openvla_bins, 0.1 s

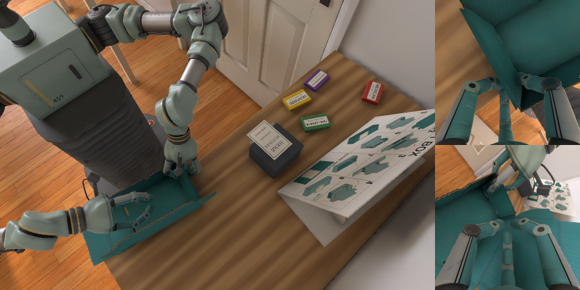R -184 149 701, 82 -13 55, 56 30 -77, 14, tips 0 -15 147, 13 8 147, -13 8 147. L -98 84 822, 2 70 72, -85 39 -35, 15, tips 0 24 146, 7 -9 140, -5 -10 139. Base. Camera 804, -7 -42 -90

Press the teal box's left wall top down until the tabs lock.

128 128 128 128 128 128 26 128 128 128 128 128 128 128 128 128 127 129 128 129 130 129 28 128 128 128 128 128 128 128 128 128 128 128 128
